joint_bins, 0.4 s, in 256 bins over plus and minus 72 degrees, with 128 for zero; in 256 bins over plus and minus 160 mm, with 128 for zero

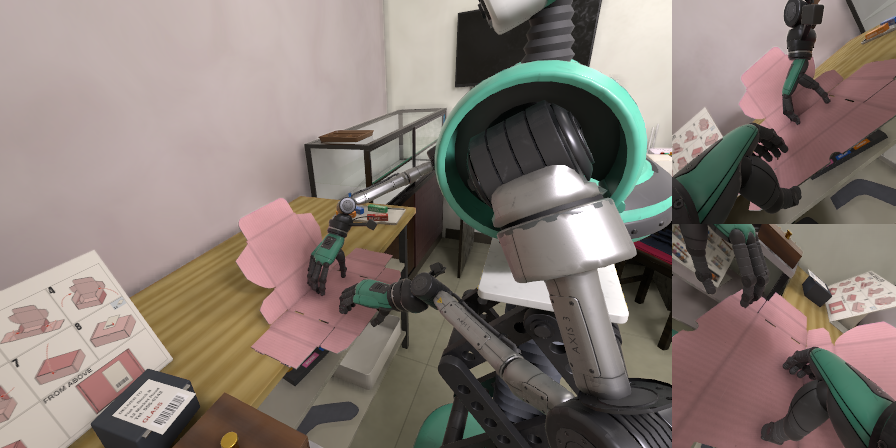R joints 55 34 -78 81 88 -46 -48, 468 -43 16, 2 1 -100, 17 99 2, 84, tips 15 -3 124, 20 96 125, 4 96 125, -12 96 122, -27 97 106. L joints -27 24 -36 126 -47 -43 57, 317 65 36, 41 -6 -91, -91 12 -41, 52, tips 15 -13 124, 21 -80 125, 4 -80 125, -13 -81 122, -27 -83 109. Torso joints 333. Base. Camera 12 623 563, 49 -77 -41, -86 -49 -10

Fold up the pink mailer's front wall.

128 128 128 129 128 128 129 209 127 128 128 128 128 128 128 129 128 128 128 128 128 128 128 127 120 131 113 104 144 147 138 128 128 128 128 128 128 128 128 128 128 128 128 128 128 128 128 128 128 128
